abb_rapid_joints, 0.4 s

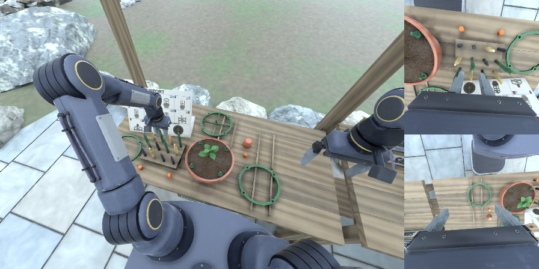R joints -35 -8 -24 110 -23 82 15, 321 -259 483, 0 0 -100, 0 100 0, 110. L joints 20 34 1 100 -29 43 2, 450 350 233, -1 0 -100, 0 100 0, 36. Torso joints 576. Base. Camera 42 20 900, 56 16 -81, 28 -96 0
T_ROB_R: MoveAbsJ [-35.2,-8.1,-24.5,110.5,-23.0,81.6,15.3], vmax, fine, tool0;
T_ROB_R: g_MoveTo 110.0;
T_ROB_L: MoveAbsJ [20.0,34.3,0.9,100.3,-29.1,42.8,1.8], vmax, fine, tool0;
T_ROB_L: g_MoveTo 35.6;
Set_torso [575.9];
Set_base [0.0,0.0,0.0];

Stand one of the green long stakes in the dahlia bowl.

T_ROB_R: MoveAbsJ [-35.2,-7.9,-24.5,110.5,-23.3,81.5,15.5], vmax, fine, tool0;
T_ROB_L: MoveAbsJ [20.3,38.9,-0.7,100.2,-30.7,37.6,3.1], vmax, fine, tool0;
